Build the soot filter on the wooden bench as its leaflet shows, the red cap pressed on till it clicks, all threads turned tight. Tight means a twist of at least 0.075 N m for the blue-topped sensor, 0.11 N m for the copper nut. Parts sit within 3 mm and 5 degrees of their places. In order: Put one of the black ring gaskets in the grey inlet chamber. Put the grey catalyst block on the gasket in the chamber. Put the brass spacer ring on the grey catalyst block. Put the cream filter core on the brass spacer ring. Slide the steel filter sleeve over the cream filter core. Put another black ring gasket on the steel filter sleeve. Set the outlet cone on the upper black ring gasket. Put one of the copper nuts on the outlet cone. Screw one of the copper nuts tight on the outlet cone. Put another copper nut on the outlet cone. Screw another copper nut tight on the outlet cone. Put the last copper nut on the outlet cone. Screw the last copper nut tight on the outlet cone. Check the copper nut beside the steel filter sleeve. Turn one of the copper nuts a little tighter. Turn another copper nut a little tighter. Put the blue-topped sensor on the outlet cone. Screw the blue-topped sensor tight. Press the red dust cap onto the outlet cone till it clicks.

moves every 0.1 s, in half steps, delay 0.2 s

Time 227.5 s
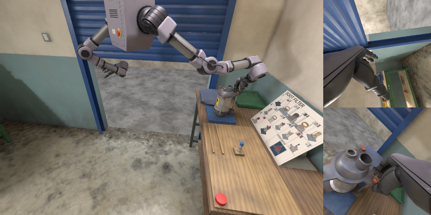C533 R639616486500600505496495600027t515525625i522568625m505568625r489540566l473538559e564559449 L372620575417549474538516409096t515512623i526395624m505394625r484394622l460398603e367559521

Ri500496500m500496500
Rt500505500i500495500m500495500
Rt500505500i500495500m500495500
Rt500500499i500495500m500495500
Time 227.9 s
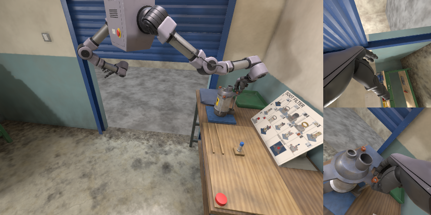C533 R639616486500600505496495600019t515530625i522564625m505564625r489540566l473538559e564559449 L372620575417549474538516409096t515512623i526395624m505394625r484394622l460398603e367559521

Rt500499500i500495500m500495500
Ri500500499m500495500
Rt501508498i500496499m500498499
Rt503525491i499489496m500492495r500500498l500500498
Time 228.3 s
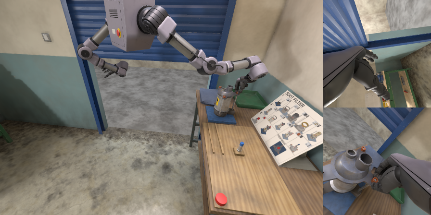C533 R639616486500600505496495600014t515530625i522560626m505558625r489540566l473538559e564559449 L372620575417549474538516409096t515512623i526395624m505394625r484394622l460398603e367559521

Rt503531487i499485495m500488493r500500497
Rt503528488i499485494l500500497
Ri499485494m500487493r500500497
Rr500500497l500500498
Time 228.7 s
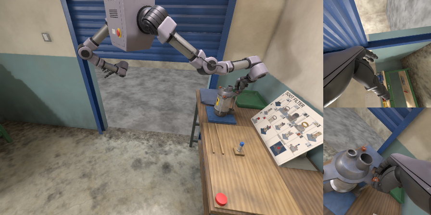C533 R639616486500600505496495600009t515534624i522559625m505558625r489541563l473538557e564559449 L372620575417549474538516409096t515512623i526395624m505394625r484394622l460398603e367559521

Rm500487494l500500498
Rr500500497l500500498
hold
Rr500501497l500501498
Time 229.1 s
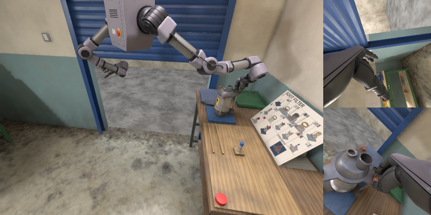C533 R639616486500600505496495600009t515534624i522559625m505558625r489541560l473538555e564559449 L372620575417549474538516409096t515512623i526395624m505394625r484394622l460398603e367559521

hold
R501500502500508500500
R501500502500522500500r500501499l500501498
R500500500500534500500t503529487i499484494m500487493
